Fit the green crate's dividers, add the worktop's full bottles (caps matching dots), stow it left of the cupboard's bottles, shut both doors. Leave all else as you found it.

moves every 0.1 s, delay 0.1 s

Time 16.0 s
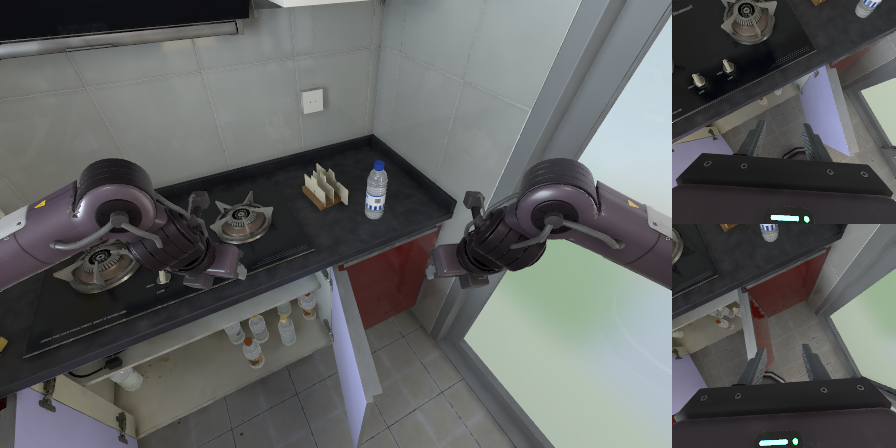C544 R554622341495590543599500511050e618566274 L447622341504590542599500490051e381567274 E500544

B509518471
B512523462
B515528454
B518533446
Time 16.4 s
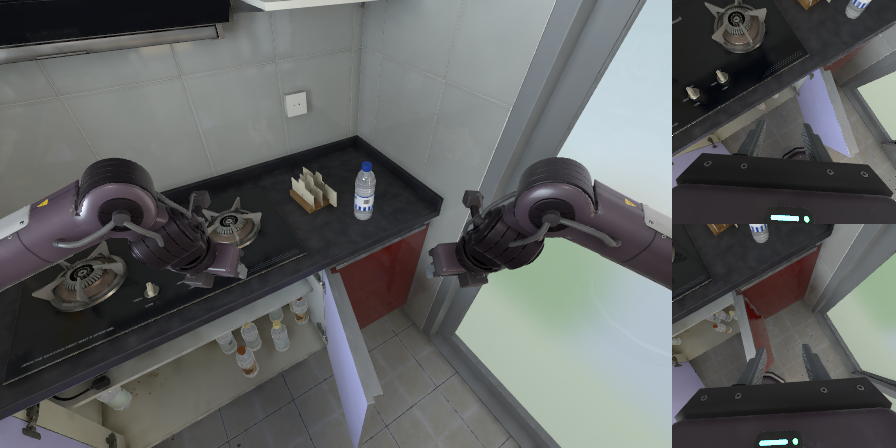C544 R554623342496590542599500510050e618567274 L447623342505591542599500490051e382567278 E500544

B520537439
B522541433
B524543429
B525545426
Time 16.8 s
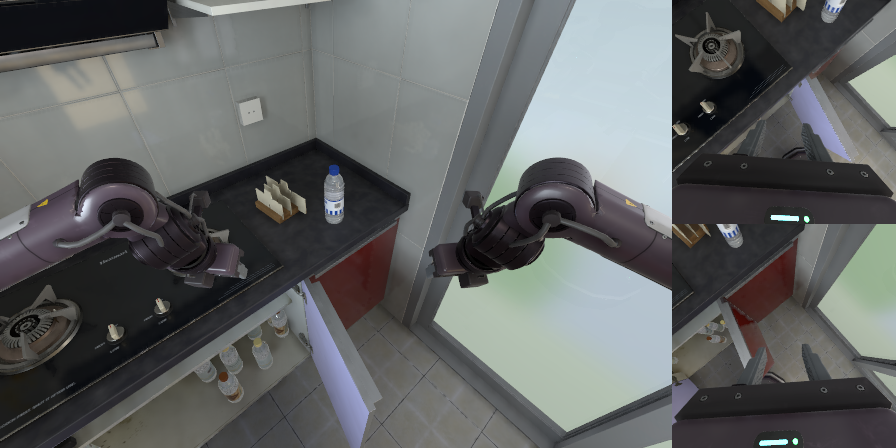C544 R554622342496590543599500510050e618567274 L447623342505590542599500490051e382567279 E500544

B526546423
B526547422
B526546422
B526546424
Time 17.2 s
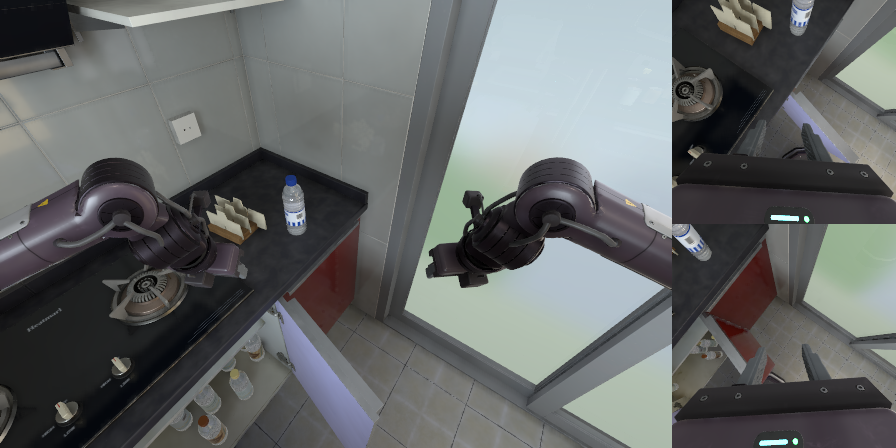C544 R554623342496590542599500510050e618567273 L447623342505591542599499490051e382567279 E500544

B525544426
B523542430
B521539435
B520536441
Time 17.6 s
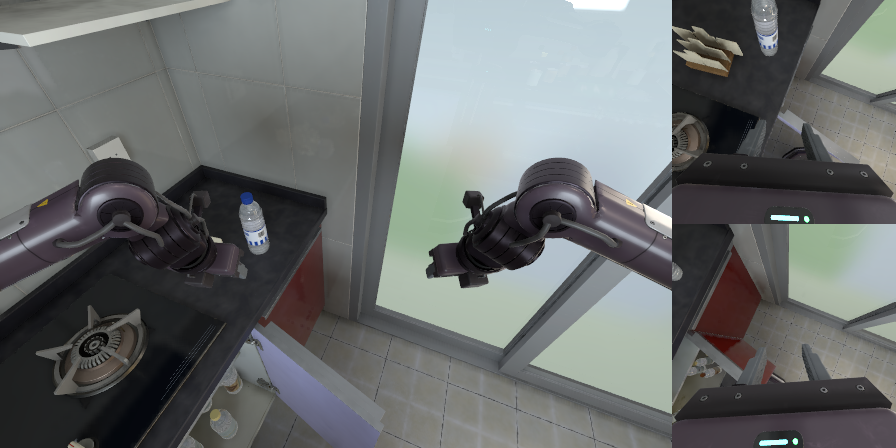C544 R554623342496590542599500510050e619567273 L447623342505591542599499490051e382567278 E500544

B517532448
B514527456
B511522464
B508516473
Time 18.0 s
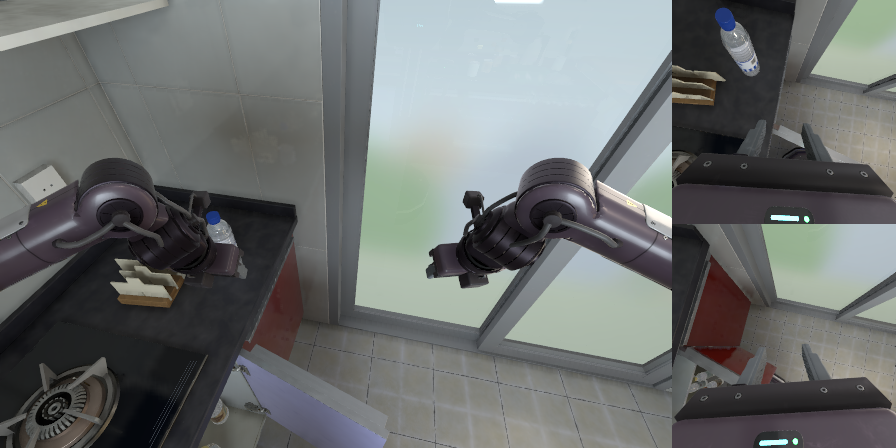C544 R554622341496590542599500510050e619566274 L448623341505591542599499490051e383567275 E500544

B505510483
B502505493
hold
hold
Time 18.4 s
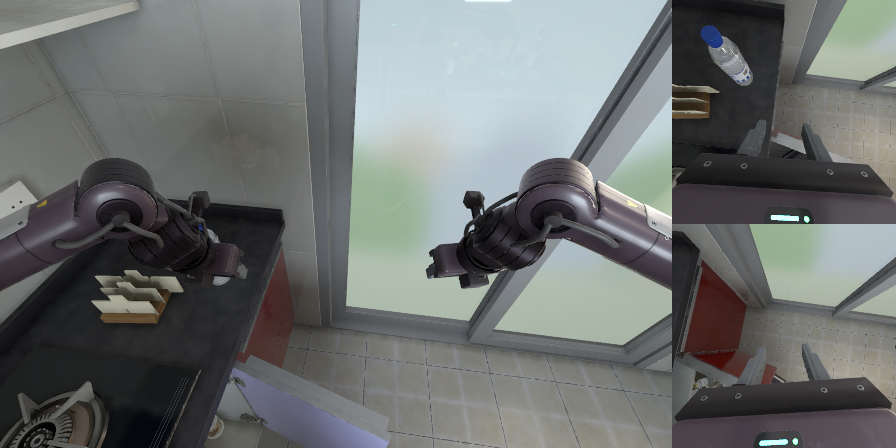C544 R554623341496590542599500510050e619566274 L447623341505591542599499490051e383567273 E500544

hold
hold
hold
L490502502500495500497e499496499
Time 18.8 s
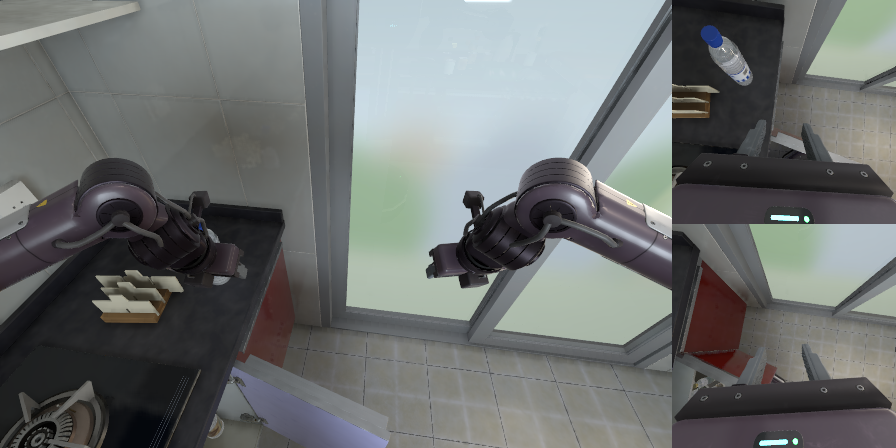C544 R554623342496590542599500510050e619567275 L447623342505590542599500490051e382567274 E500544

L481505504501489500500e496492496
L475507506501486501500e496490497
L471507507501484501500e497488498
L469508508501483500497e499488498
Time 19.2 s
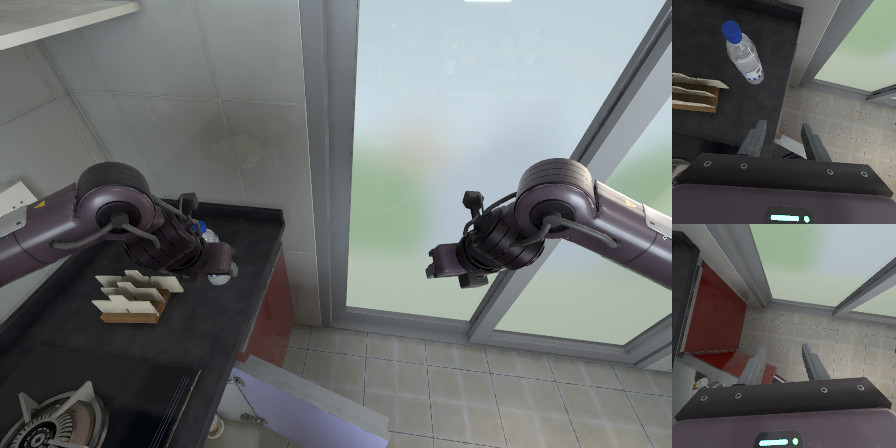C544 R554623342496590542599500510050e619567275 L438625344497590543600500507048e381562272 E500544

L469508508501483501495e499489500
L470508508501483501500e500489502
L470508508501483500500e502493502
L470508507501483501500e503498504
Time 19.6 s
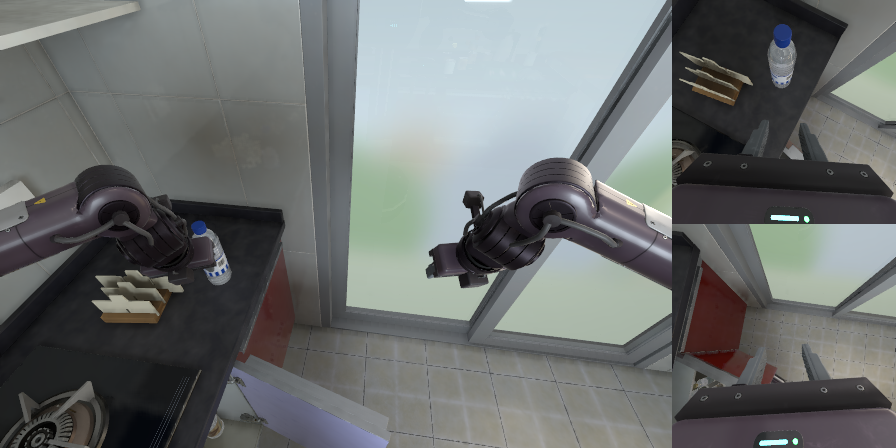C544 R554623342496590542599500510050e619567275 L425630348485590542594501533043e380558271 E500544

L470508507501483501496
L470508507501483501500
L470508507501482501500
L470508506501483501500
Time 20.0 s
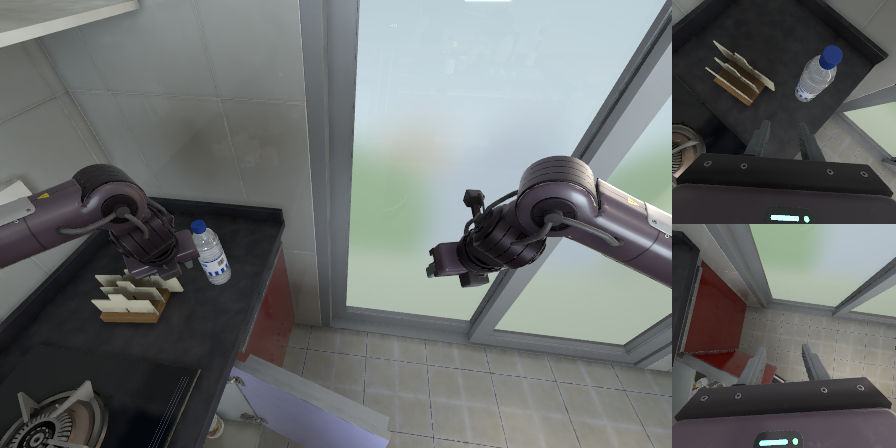C544 R554622342496590542599500510050e619566275 L411633352473589537582501557039e381558273 E500544

L470508506501483501496
L471508506501483501500
L471508507500483500500
L470508507500483500500
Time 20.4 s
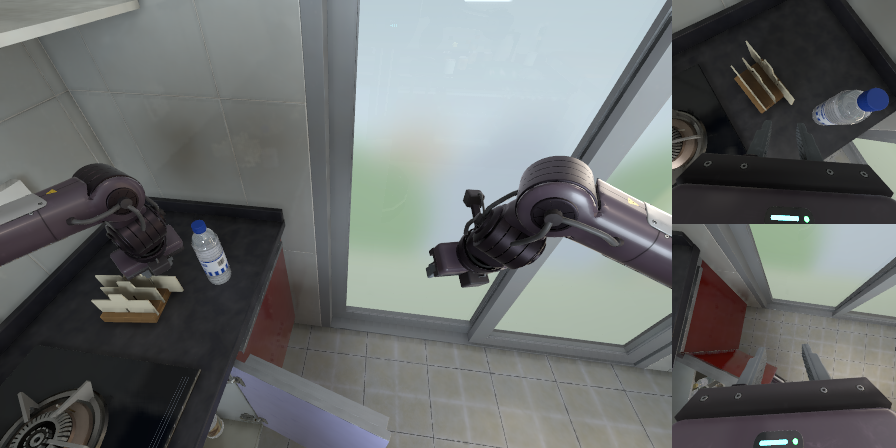C544 R554622342496590542599500510050e619566275 L397637355463588529564501577035e383560276 E500544

L470509507501483501500
L469510506501483501500
L468510506501483501500
L469510507501483501500
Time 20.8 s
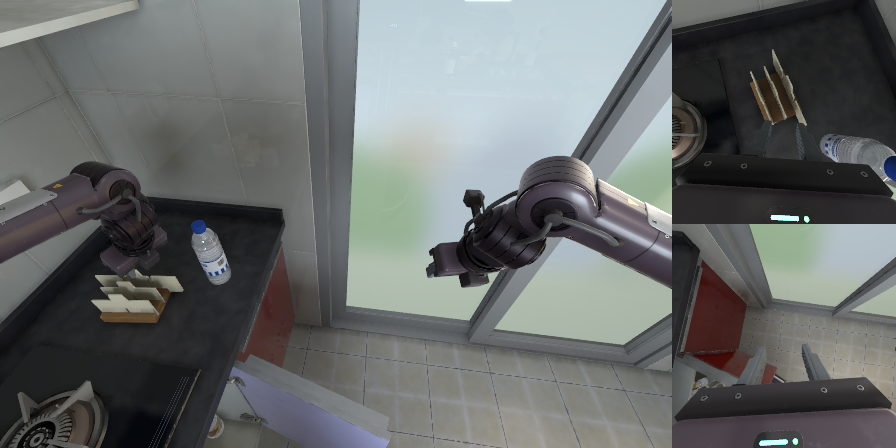C544 R554622342496590542599500510050e619566275 L383642359456588519541501591035e387562280 E500544

L469510507501483501500
L470510507501483501500
L472510506501484501500
L478509504501487501500
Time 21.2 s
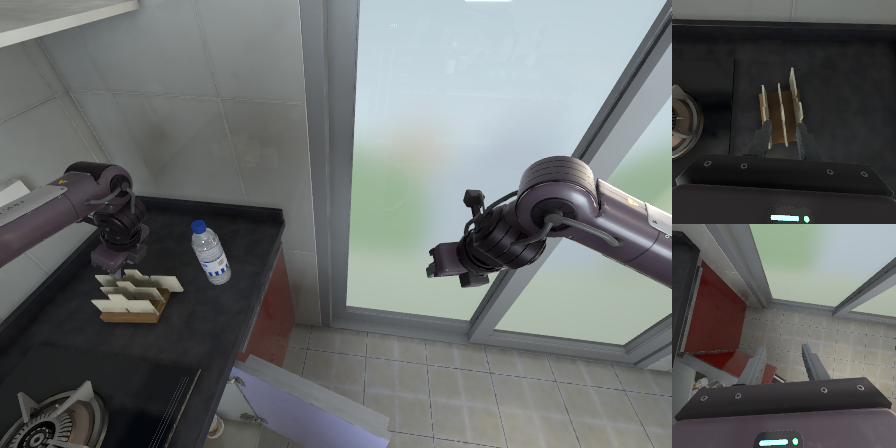C544 R554622341496590542599500510050e619566275 L369647362452587507515501599035e394565288 E500544

L484507503501490501500
L489507501501494501500
L493507500
L497504499
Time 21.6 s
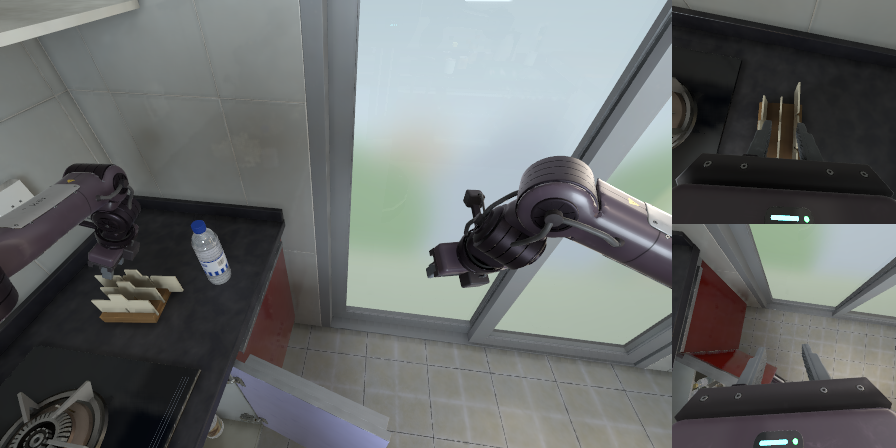C544 R554622341496590542599500510050e619566275 L362651364451587501502500600035e400568292 E500544

L500500499
hold
hold
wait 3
L502499497
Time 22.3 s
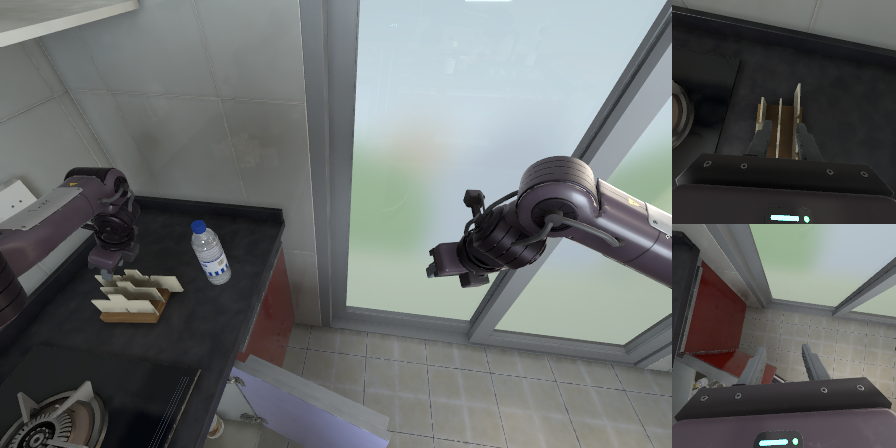C544 R554622341496590542599500510050e619566275 L362652364450587502503500600035e401568292 E500544

hold
hold
hold
L503509496500499500491
L504519494500499501487
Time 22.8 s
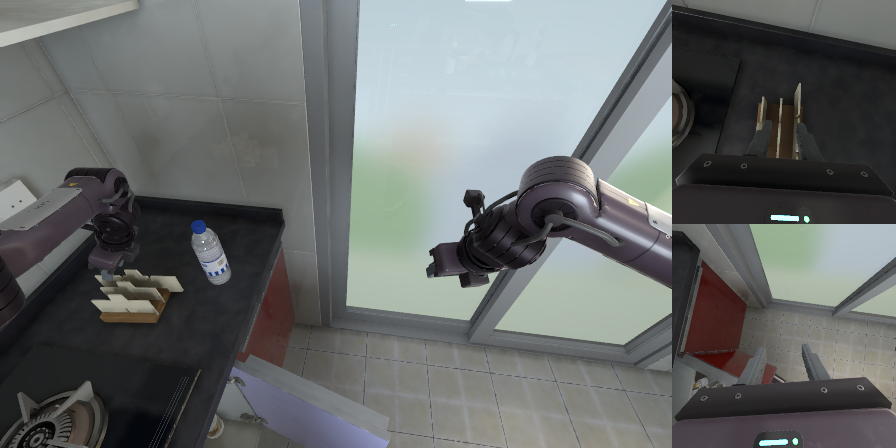C544 R554622341496590542599500510050e619566275 L362653364450587502502499600035e401569292 E500544

L503521494500499501500
L502519496500499500485
L502518497
L501515497
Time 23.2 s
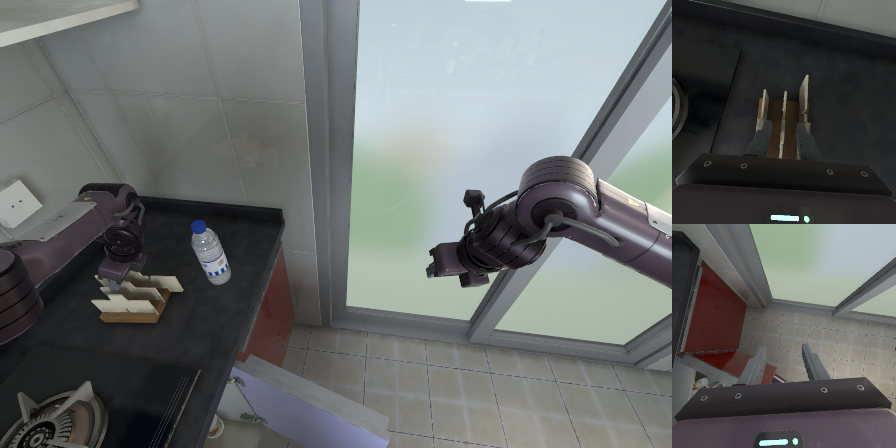C544 R554622341496590542599500510050e619566275 L363662363450587500501500600035e405574294 E500544

L501508498
hold
hold
L501498497500500500478
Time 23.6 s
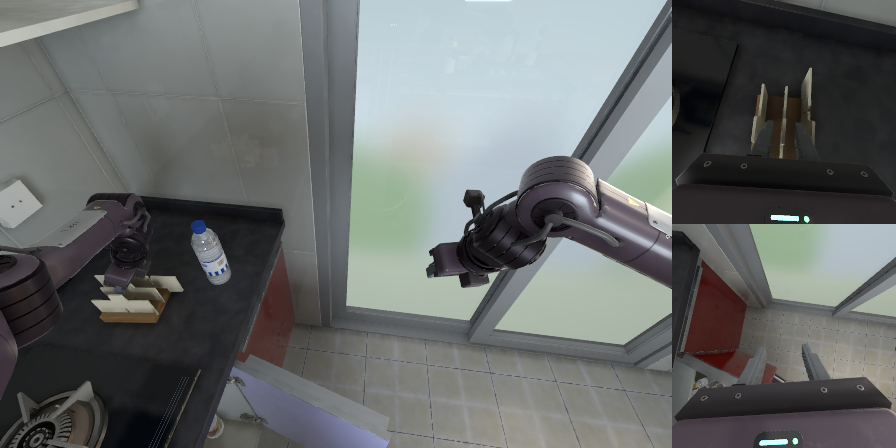C544 R554622341496590542599500510050e619566275 L363666362450587500501500600020e406576294 E500544

hold
hold
hold
hold
hold
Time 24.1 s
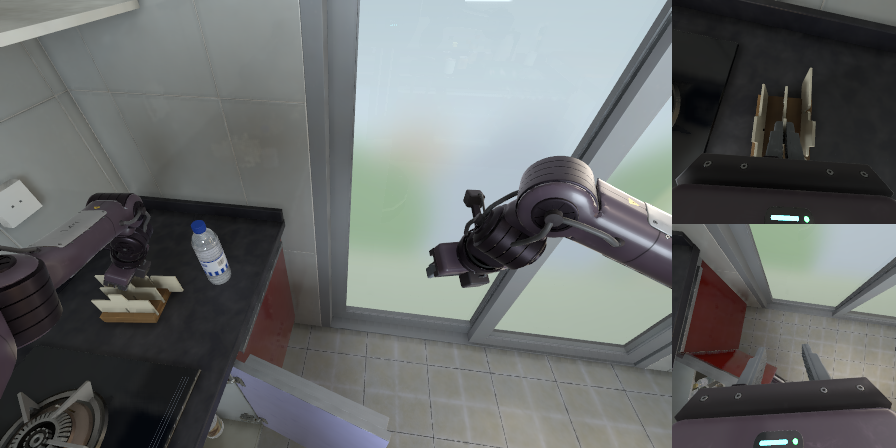C544 R554622341496590542599500510050e619566275 L363666362450587500501500600003e406576294 E500544

L501487498
L501474498500501500500
L500465498500506500500
L501462499500512500500e475476486
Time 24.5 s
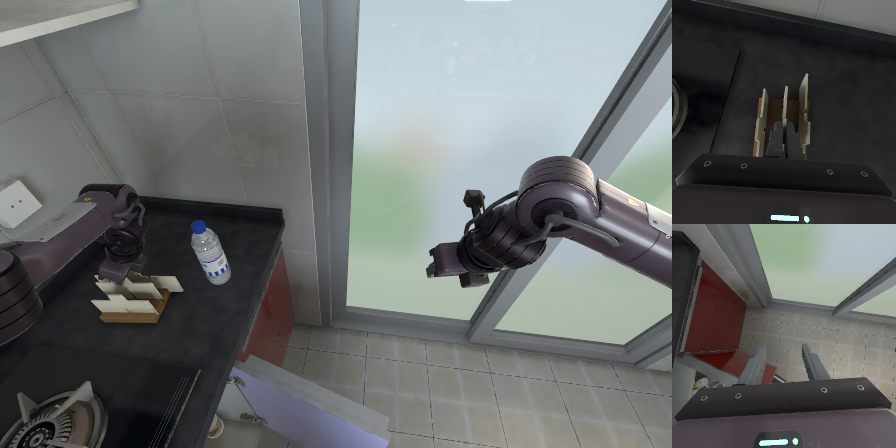C544 R554622341496590542599500510050e619566274 L363659362450587501503500600003e402572292 E500544

L502461499500516500500
L504462499500518500500
L509465498500518500500
L516469497500518500500
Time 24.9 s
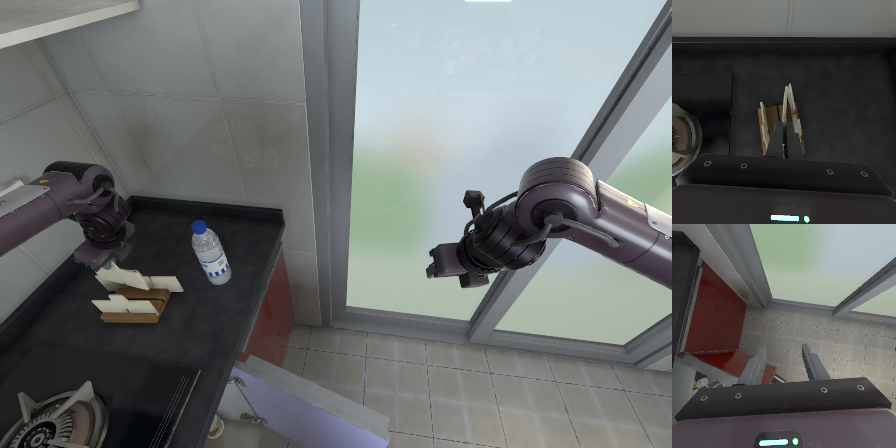C544 R554622341496590542599500510050e619566275 L365641363452586516531500595003e387561281 E500544

L525474495500518500500
L532479492500517500500
L537482491500517500500
L540484491500518500500
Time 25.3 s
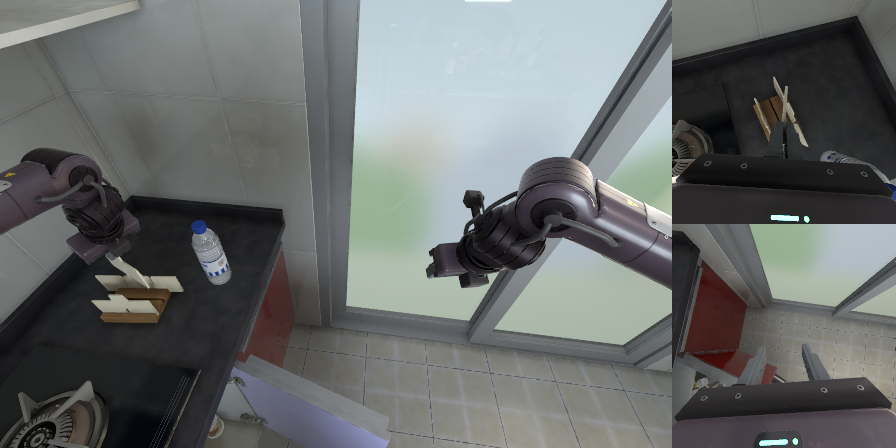C544 R554622342496590542599500510050e619566275 L378631360458586528556500583003e381557272 E500544

L541485490499518500500
L540485490499518499500
L540484490500518499500
L541484489500518500500e498495497
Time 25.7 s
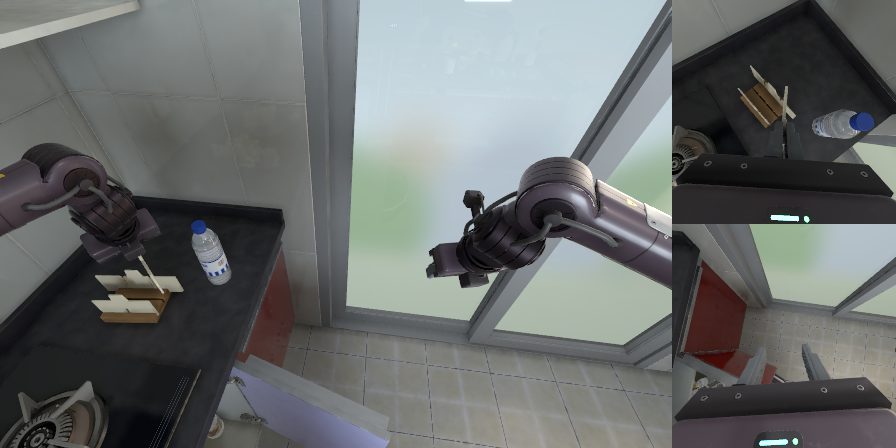C544 R554622342496590542599500510050e619566275 L396624356468587539577500564003e378556268 E500544

L541485489500518500500e499492500
L541485490500518500500e500495502
L541485490500518500500e501497504
L541485489499518499500e502492503
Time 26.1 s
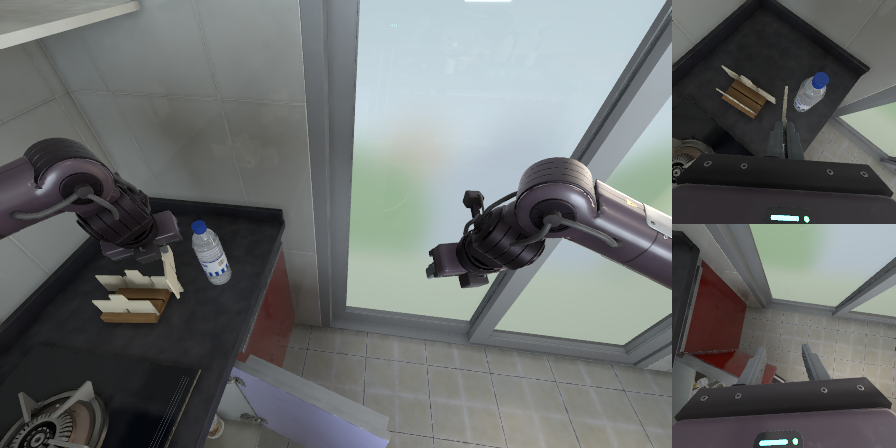C544 R554622342496590542599500510050e619567275 L414618352480586546592501540003e378554267 E500544

L541484489500518499500e503489505
L541484489500518500500e505486507
L541485488500518500500e506487508
L541485488500517500500e506491509
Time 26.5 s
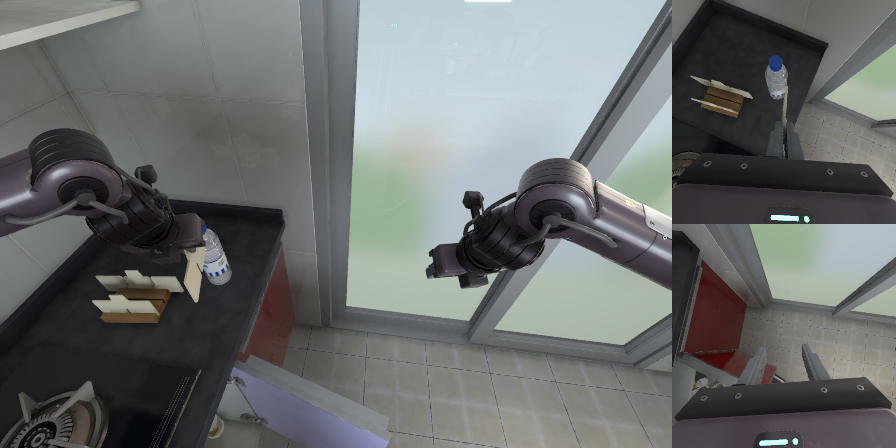C544 R554622342496590542599500510050e619567275 L433611347493587550599500513003e379548269 E500544

L536486490500516500500e506489508
L529488492500513499500e506487506
L520492493500509499500
L513495495500506500500
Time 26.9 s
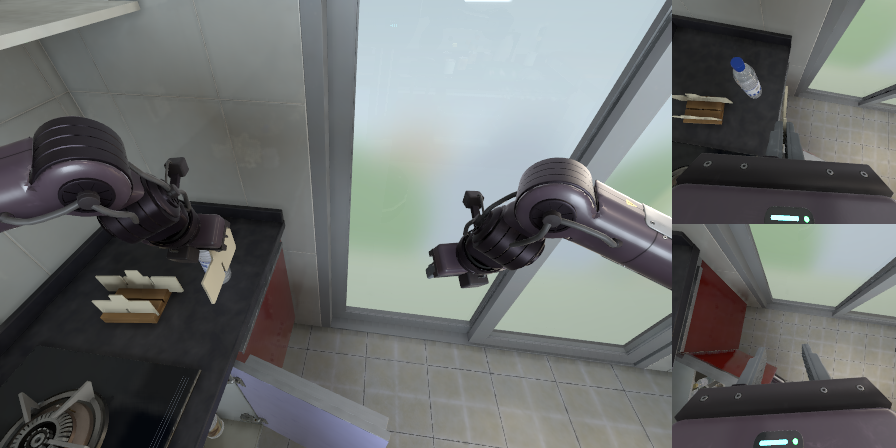C544 R554623342496590542599500510050e619567275 L446606344503587550600500493003e381544271 E500544

L506497497
hold
hold
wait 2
L499500500
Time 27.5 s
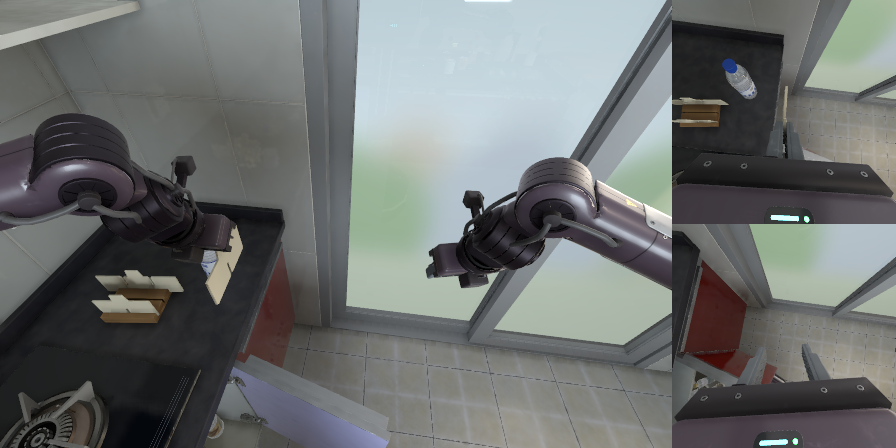C544 R554622342496590542599500510050e619567275 L447606344505587550600500490003e381543272 E500544

hold
hold
hold
B500500502
B500500508
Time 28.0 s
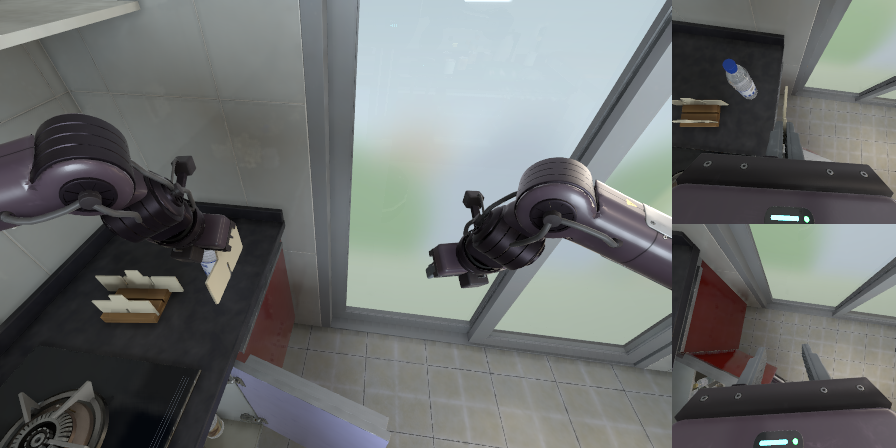C544 R554622342496590542599500510050e619567275 L447606344504587550600500491003e381543272 E500544

B500500516
B500501524
B500501532
B500501540
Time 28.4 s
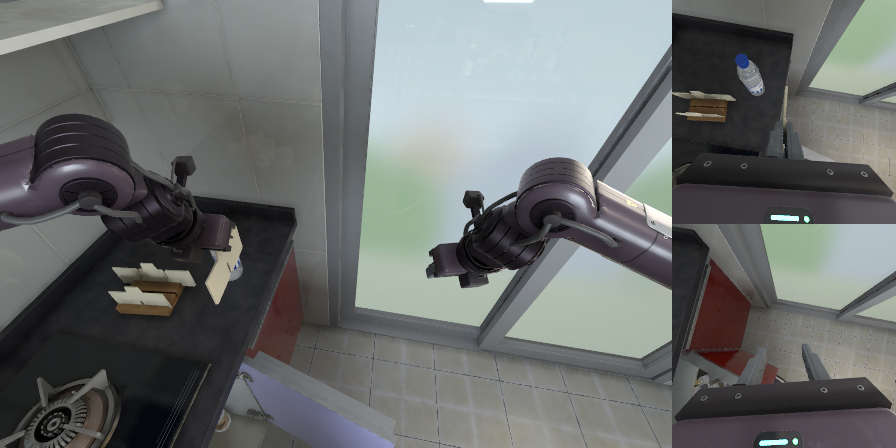C544 R554623342495590542599500510050e619567275 L447606344504587550600500491003e381543272 E500544

B500501547
B499502554
B499502560
B500502565
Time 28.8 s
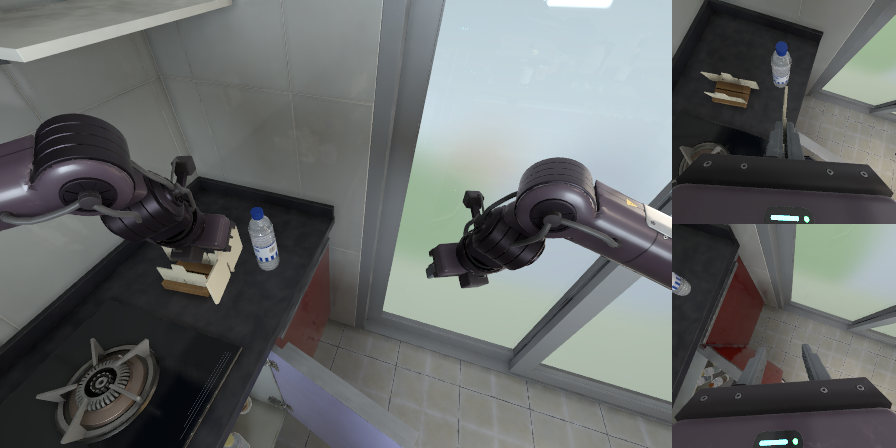C544 R554623342496590542599500510050e619566275 L447606344504587550600500491003e381543271 E500544

B500502569
B499502573
B499502576
B500502578
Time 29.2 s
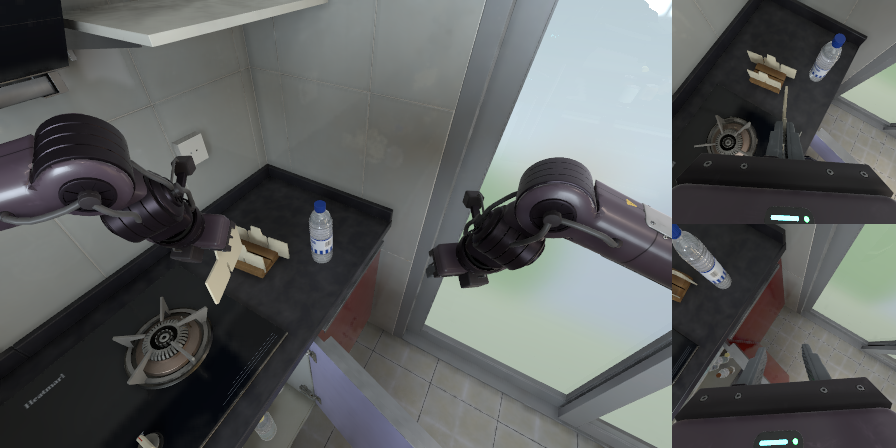C544 R554623342496591542599500510050e619566275 L447606344504587550600500491003e381543271 E500544

B500502579
B500503580
B499503579
B499502578
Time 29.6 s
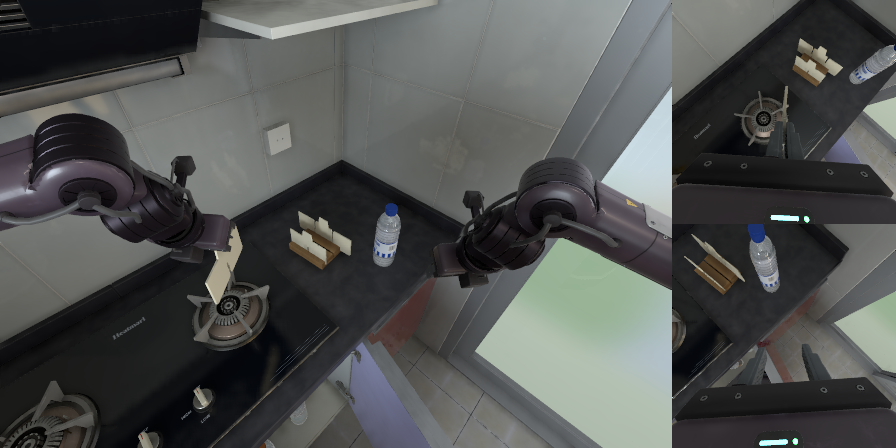C544 R554623342496591542599500510050e619566275 L447606344505587550600500491003e381543271 E500544

B500502576
B500502573
B499502568
B499502564
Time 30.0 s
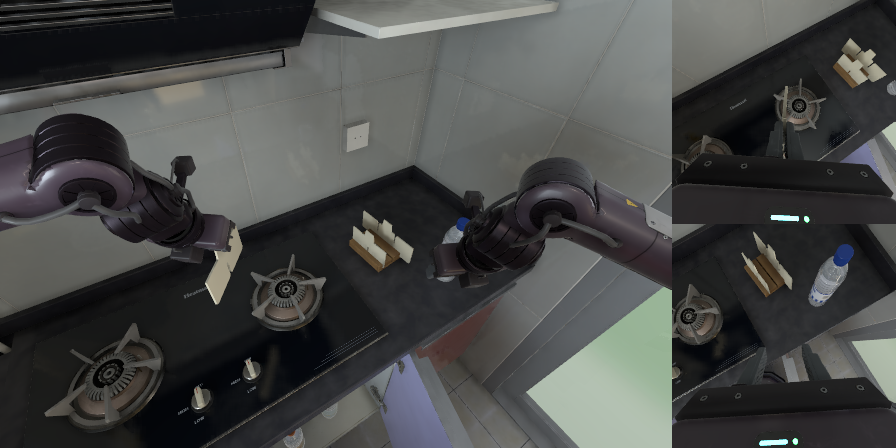C544 R554622342496591542599500510050e619566275 L447606344505587550600500490003e381543271 E500544

B500502559
B500501553
B500501546
B500501538
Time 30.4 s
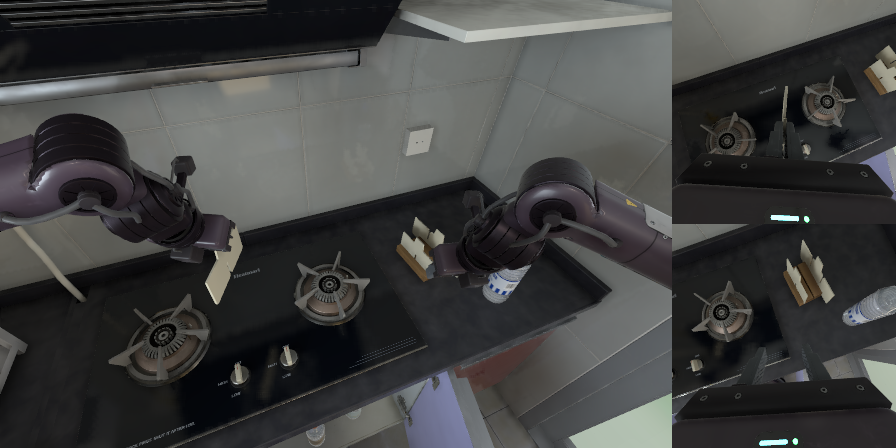C544 R554622342496590542599500510050e620567273 L447606344505587550600500490003e383543274 E500544

B500501531
B500501523
B500500515
B500500507
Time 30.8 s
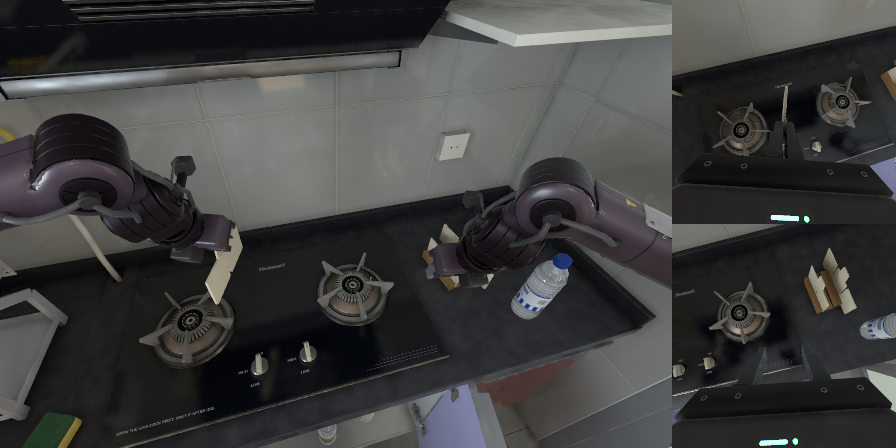C544 R554622342496590542599500510050e619567275 L447606344505587550600500490003e382543272 E500544

hold
hold
hold
hold
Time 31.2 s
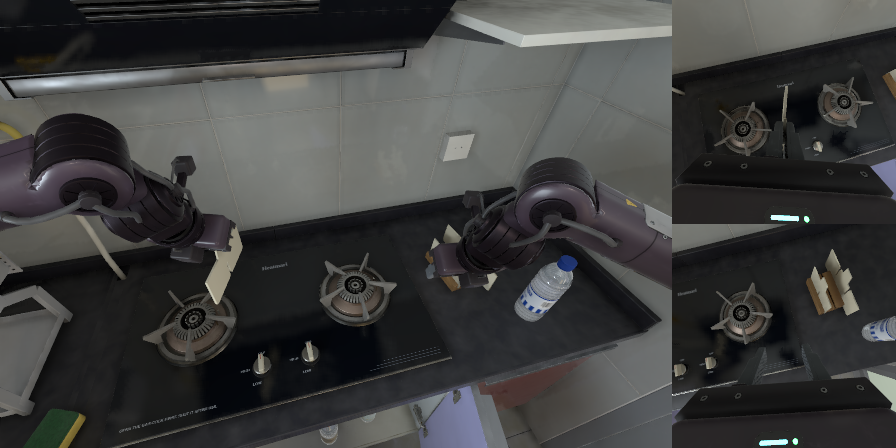C544 R554622342496590542599500510050e619567275 L447606344504587550600500491003e381543272 E500544

R509505511501498500497e502495497
R519512524501497500496e506495493
R526516533502496501500
R530519537502495501500
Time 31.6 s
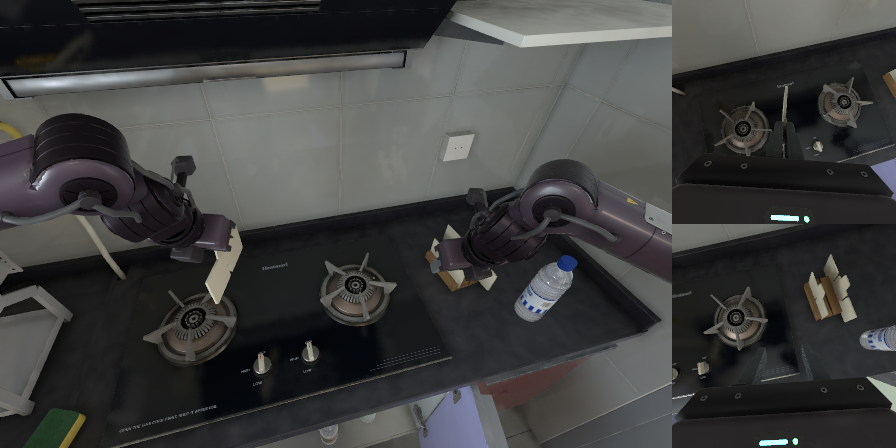C544 R561627351493590543599500515050e621566273 L447606344505587550600500491003e381543272 E500544

R531520539502494500500
R531520539503494500495
R530519539503495500500
R530519539503495500497
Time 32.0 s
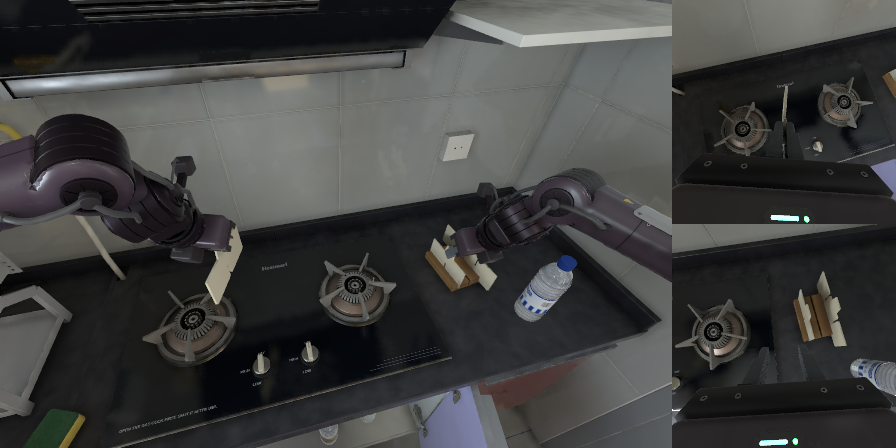C544 R574637369489589545597500523041e619569274 L447606344504587550600500491003e381543272 E500544

R530520539503495501500
R530520539502495501500
R530519539502495500500
R529519538503495500496e471502533
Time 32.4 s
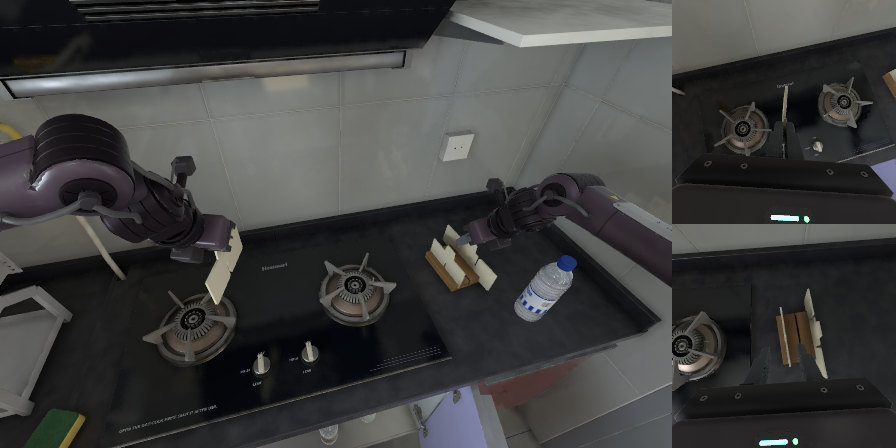C544 R588646387485587546595500531038e612571282 L447606344504587550600500491003e381543271 E500544

R525518533503495500500
R520514527502496500500
R513513516501497500500
R507508508
